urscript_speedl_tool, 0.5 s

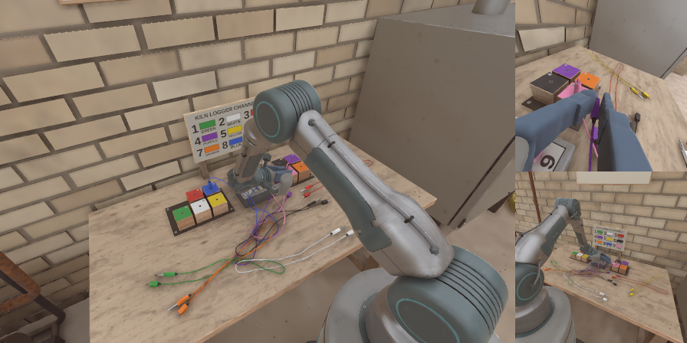R 103 641 753, 71 40 58, 64 -1 -77, 10. Base. Camera 760, -2 64 77, 100 3 0

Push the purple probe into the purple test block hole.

speedl(in_tool([0.067, -0.041, 0.058, -0.61, -0.66, 0.52]), a=5)
rq_move(255)
set_base([0.000, 0.000, 0.000])
